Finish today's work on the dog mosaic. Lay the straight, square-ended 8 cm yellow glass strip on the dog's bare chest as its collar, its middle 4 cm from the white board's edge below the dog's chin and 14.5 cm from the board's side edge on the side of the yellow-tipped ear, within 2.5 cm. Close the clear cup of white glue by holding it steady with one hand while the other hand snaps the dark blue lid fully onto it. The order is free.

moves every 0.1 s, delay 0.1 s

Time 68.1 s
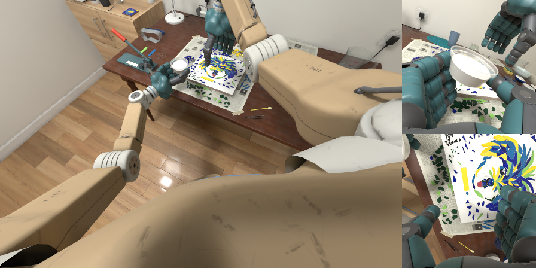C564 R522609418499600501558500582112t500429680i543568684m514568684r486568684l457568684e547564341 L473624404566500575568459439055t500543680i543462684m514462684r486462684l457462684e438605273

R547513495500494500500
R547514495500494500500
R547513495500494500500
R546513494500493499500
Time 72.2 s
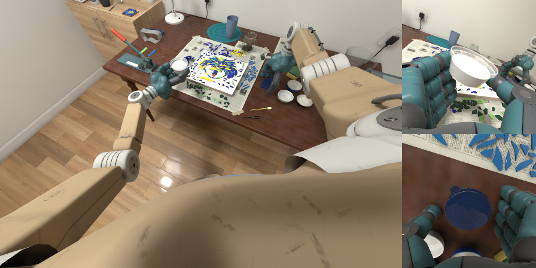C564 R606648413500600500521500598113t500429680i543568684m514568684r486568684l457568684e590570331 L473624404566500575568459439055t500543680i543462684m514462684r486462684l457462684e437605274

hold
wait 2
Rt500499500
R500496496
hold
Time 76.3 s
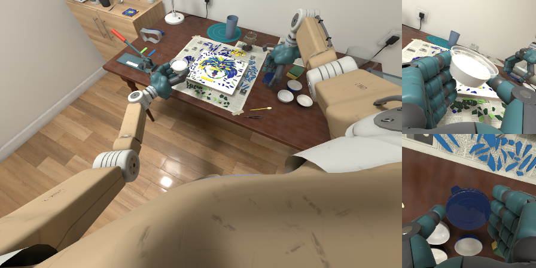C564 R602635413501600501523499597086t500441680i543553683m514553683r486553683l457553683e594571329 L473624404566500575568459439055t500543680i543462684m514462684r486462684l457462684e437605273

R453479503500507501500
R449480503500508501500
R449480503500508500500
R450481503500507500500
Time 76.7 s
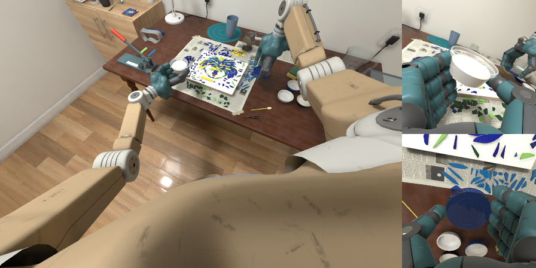C564 R583627415500600501533499594086t500441680i543553683m514553683r486553683l457553683e587573331 L473624404566500575568459439055t500543680i543462684m514462684r486462684l457462684e437605273

R451480503500507501500
R451480503500507501500
R450480503500508501500
R450480503500508500500
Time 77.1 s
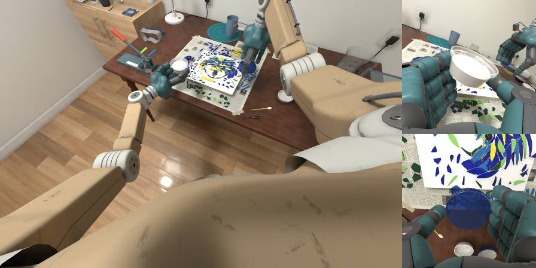C564 R561619417500600501544499590086t500441680i543553683m514553683r486553683l457553683e575572336 L473624404566500575568459439055t500543680i543462684m514462684r486462684l457462684e437605273

R450480503500507500500
R450480503500507501500
R450480502500507501500
R451480502500507500500
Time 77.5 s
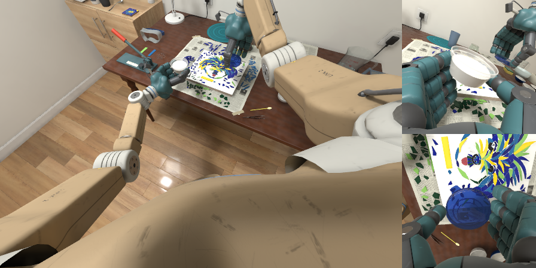C564 R539611419500600501555499584086t500441680i543553683m514553683r486553683l457553683e559567340 L473624404566500575568459439055t500543680i543462684m514462684r486462684l457462684e438605273

R451480502500507500500
R451481501501507500500
R451483497501506500500
R450488491501504501500
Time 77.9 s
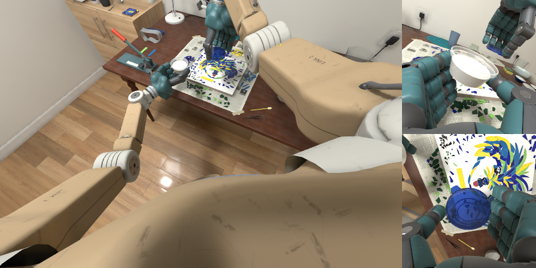C564 R518604421501600500564500577086t500441680i543553683m514553683r486553683l457553683e543556343 L473624404566500575568459439055t500543680i543462684m514462684r486462684l457462684e438605273

R451493486501502501500
R454497482
R457497481
R462498480
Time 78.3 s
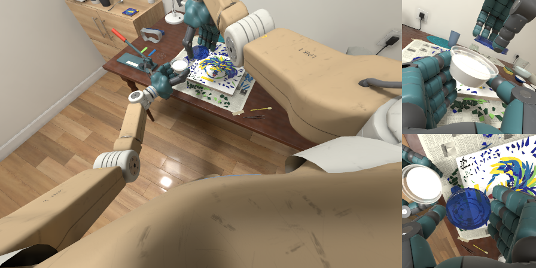C564 R496601417500600500567499574086t500441680i543553683m514553683r486553683l457553683e530551342 L474624404566500575568459439055t500543680i543462684m514462684r486462684l457462684e438605273

R467498481
R470498482
R472498483
R479498486
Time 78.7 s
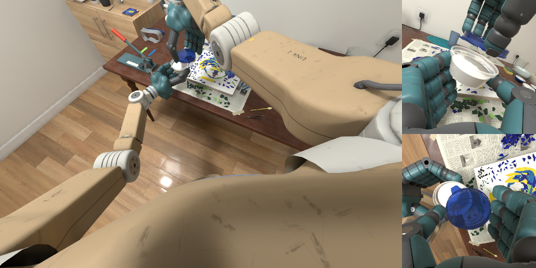C564 R481601411500600501567499575086t500441680i543553683m514553683r486553683l457553683e521551338 L474624404566500575568459439055t500543680i543462684m514462684r486462684l457462684e438605273

R487498489
R494498492
hold
hold
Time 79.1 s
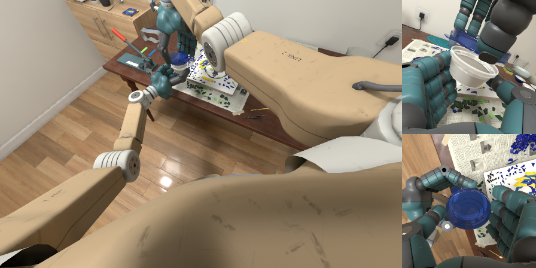C564 R474601407501600501567499575086t500441680i543553683m514553683r486553683l457553683e517550337 L474624404566500575568459439055t500543680i543462684m514462684r486462684l457462684e439605273

hold
R502499497
R502500496
R502502496499500500500
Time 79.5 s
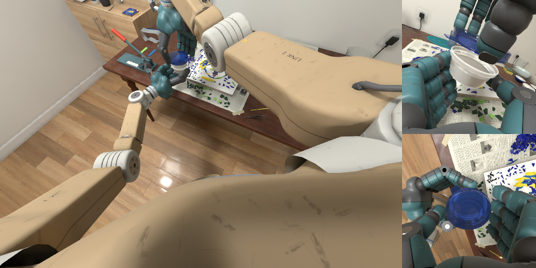C564 R474601407500600501567499575086t500441680i543553683m514553683r486553683l457553683e517551337 L474624404566500575568459439055t500543680i543462684m514462684r486462684l457462684e438605273

R502503496
R503503496
R503503496
R502503496
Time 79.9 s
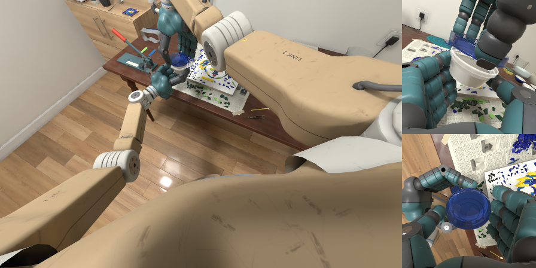C564 R474603407500600500567500575086t500441680i543553683m514553683r486553683l457553683e517551337 L474624404566500575568459439055t500543680i543462684m514462684r486462684l457462684e438605273

R502504495
R502504495
R501504496
R501503496
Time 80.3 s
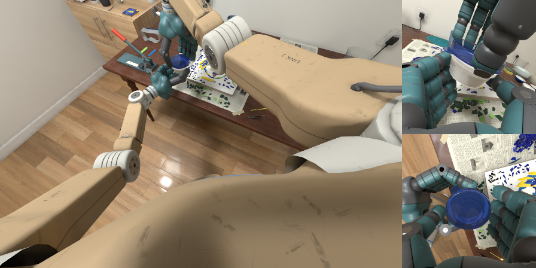C564 R474605407500600500567500575086t500441680i543553683m514553683r486553683l457553683e518552336 L474624404566500575568459439055t500543680i543462684m514462684r486462684l457462684e438605273

R501503496
R501503496
R502503496
R502503496
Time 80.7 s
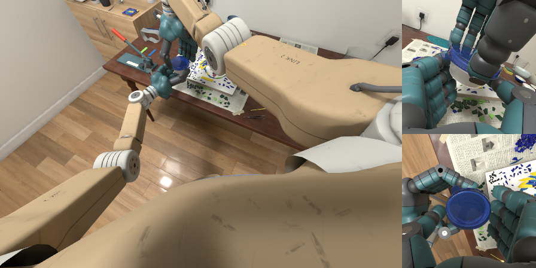C564 R474608407500600499567500575086t500441680i543553683m514553683r486553683l457553683e517553336 L474624404566500575568459439055t500543680i543462684m514462684r486462684l457462684e438605273

R502504496
R502497496 L500497498
hold
hold
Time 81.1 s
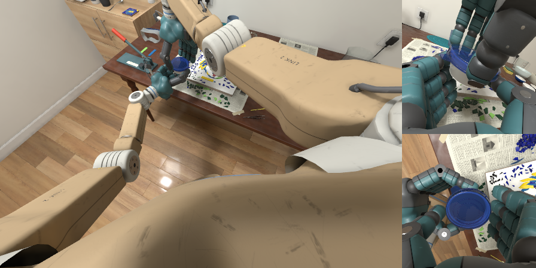C564 R474608407500600500567500575086t500441680i543553683m514553683r486553683l457553683e518553336 L474625404566500575568459439055t500543680i543462684m514462684r486462684l457462684e438605273

L500498497
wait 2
Rt500506500i500497500m500497500r500497500l500497500
Rt500501500i500499500m500499500r500499500l500499500
Rt500499500i500501500m500501500r500501500l500501500
Rt500499500i500502500m500502500r500502500l500502500
Rt500498500i500503500m500503500r500503500l500503500
Rt500498500i500503500m500503500r500503500l500503500
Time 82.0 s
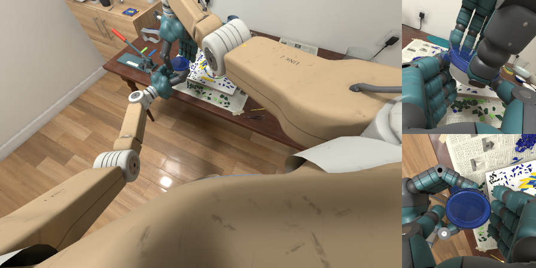C564 R474608407500600500567500575089t500439680i543554683m514554683r486554683l457554683e518553336 L474624404566500575568459439055t500543680i543462684m514462684r486462684l457462684e438605273

Rt500497500i500503500m500503500r500503500l500503500
Rt500497500
Rt500498500
Rt500501500i500502500m500502500r500502500l500502500
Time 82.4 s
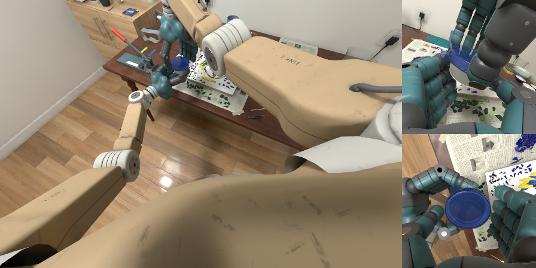C564 R474608407500600500567500575094t500437680i543557683m514557683r486557683l457557683e518553336 L474624404566500575568459439055t500543680i543462684m514462684r486462684l457462684e438605273

R501496496
R501492496501500499500
R502488495502500499500
R501487495503500499500
R501490495502500498500
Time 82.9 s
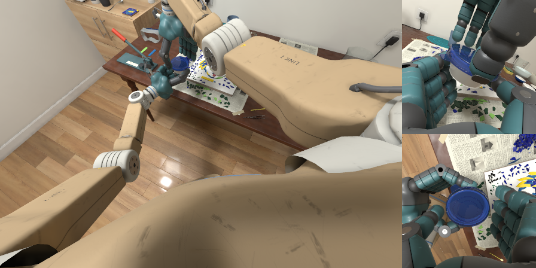C564 R474606407501600501567498574095t500437680i543558683m514558683r486558683l457558683e518554336 L474624404566500575568459439055t500543680i543462684m514462684r486462684l457462684e438605273

R501494496501500499500
hold
hold
hold
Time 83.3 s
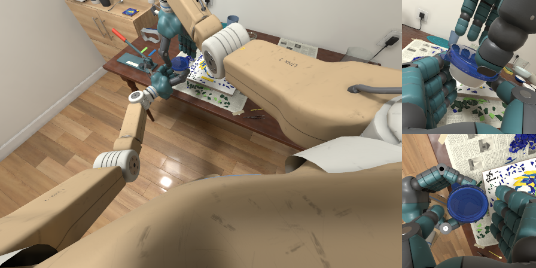C564 R474603407502600503567496574095t500437680i543559683m514559683r486559683l457559683e517555336 L474624404566500575568459439055t500543680i543462684m514462684r486462684l457462684e438605273

Rt500505500i500495500m500495500r500495500l500495500
Rt500511500i500490500m500490500r500490500l500490500
Rt500513500i500488500m500488500r500488500l500488500
Rt500513500i500488500m500488500r500488500l500488500
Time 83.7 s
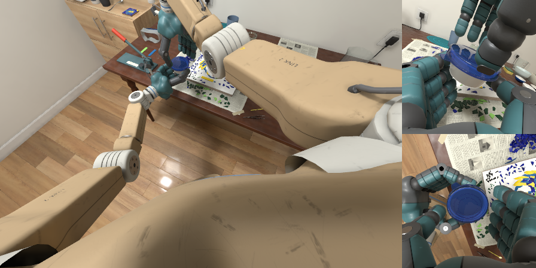C564 R474603407502600503567496574084t500443680i543552683m514552683r486552683l457552683e517555336 L474624404566500575568459439055t500543680i543462684m514462684r486462684l457462684e438605273

Rt500512500i500488500m500488500r500488500l500488500
Rt500512500i500488500m500488500r500488500l500488500
Rt500512500i500495500m500495500r500495500l500495500
Rt500505500i500495500m500495500r500495500l500495500
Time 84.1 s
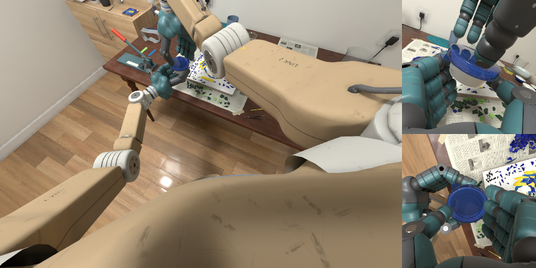C564 R474603407502600503567496574057t500455680i543538684m514538684r486538684l457538684e517555336 L474624404566500575568459439055t500543680i543462684m514462684r486462684l457462684e438605273

Rt500505500i500496500m500496500r500496500l500496500
Rt500504500i500498500m500498500r500498500l500498500
Rt500501500i500499500m500499500r500499500l500499500
Rt500503500i500498500m500498500r500498500l500498500
Rt500509498i500495499m500495499r500495499l500495499
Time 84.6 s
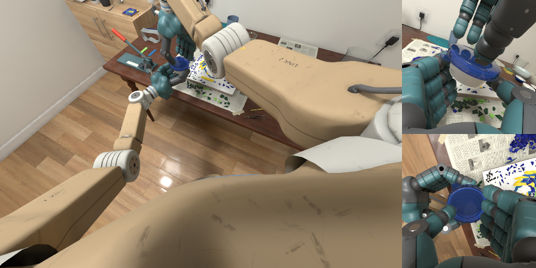C564 R474603407502600503567496574048t500461680i543535684m514535684r486535684l457535684e517555336 L474624404566500575568459439055t500543680i543462684m514462684r486462684l457462684e438605273

Rt500502500i500499500m500499500r500499500l500499500
Ri500501500m500501500r500501500l500501500
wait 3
Rt500499500
R502499497
hold
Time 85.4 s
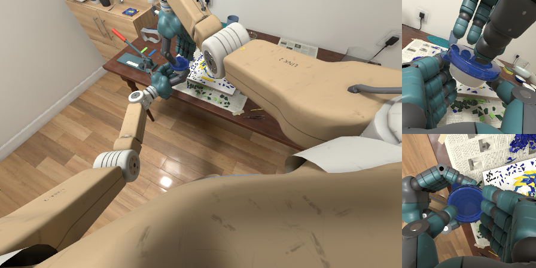C564 R474603407502600503567496574044t500464680i543534683m514534683r486534683l457534683e517555336 L474624404566500575568459439055t500543680i543462684m514462684r486462684l457462684e438605273

hold
hold
R501502497
R501505497
R501507497
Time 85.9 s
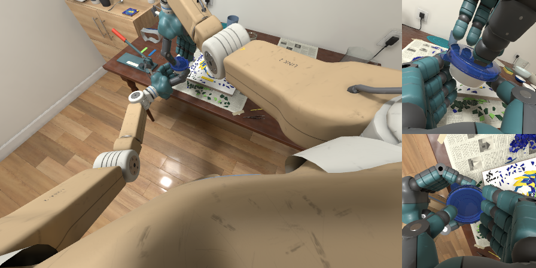C564 R475605407502600503567496574045t500463680i543534683m514534683r486534683l457534683e517555336 L474625404566500575568459439055t500543680i543462684m514462684r486462684l457462684e438605273

R502508497
R502509497t500499500
R502511497 Lt500487498i500509497
R503513496
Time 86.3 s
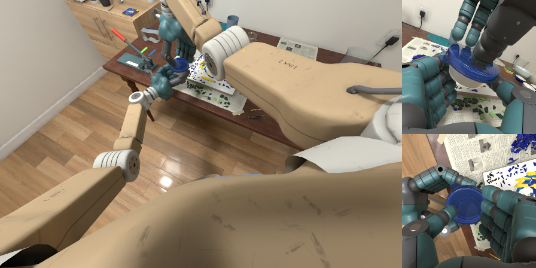C564 R474607407502600503567496574045t500463680i543534683m514534683r486534683l457534683e518556335 L473626404566500575568458440055t500543680i543462684m514462684r486462684l457462684e438605273

R503514496 Lt500486497i500507498
R503512496t500500501
hold
Rm500502501
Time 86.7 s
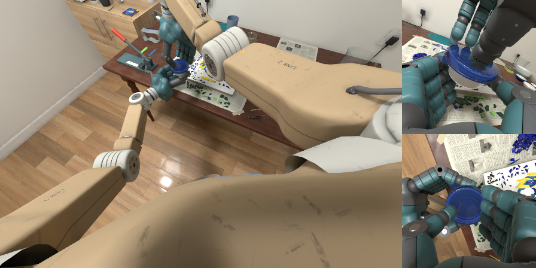C564 R474608407502600503567496574045t500462680i543533683m514533683r486533683l457533683e517557335 L473627404566501575568458440055t500542680i543461684m514461684r486461684l457461684e438605273

hold
R504510496t500500501r500502501
R504513496
R504516496
R504518496
R504519496
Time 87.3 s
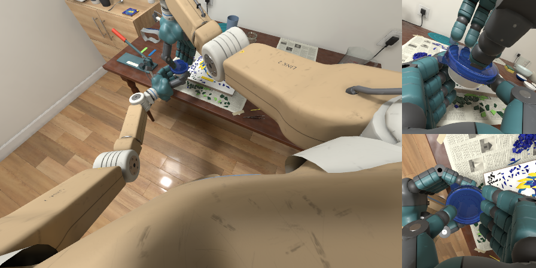C564 R474609407502600503567497575045t500462680i543533683m514533683r486533683l457533683e517557335 L473628403566502575569458441055t500541679i543460684m514460684r486460684l457460684e438605273

R504518496m500503501
R505516496r500503501
hold
Rt500500501
R505514496t500500502m500503502
R505509496m500504502r500503502
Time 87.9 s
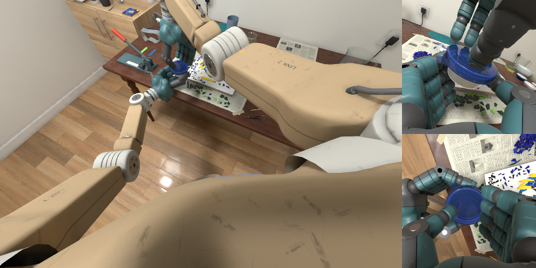C564 R474610407502600503567497575045t500462680i543533683m514533683r486533683l457533683e517556335 L473629403566502575569458441055t500540679i543459684m514459684r486459684l457459684e438605273

R505503496
R505498496
R505494496r500503501
R504491496r500503501
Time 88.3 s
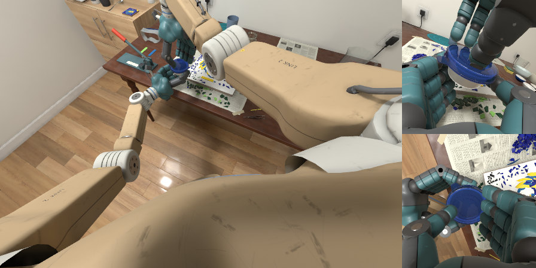C564 R474607407502600503567497574045t500463681i543534684m514534684r486534684l457534684e517556335 L474626404566500575568458440055t500541679i543460684m514460684r486460684l457460684e438605273

R503490496t500499500r500502500
R502493496r500501500
Rm500501500r500499499
R501498497m500499500r500499500
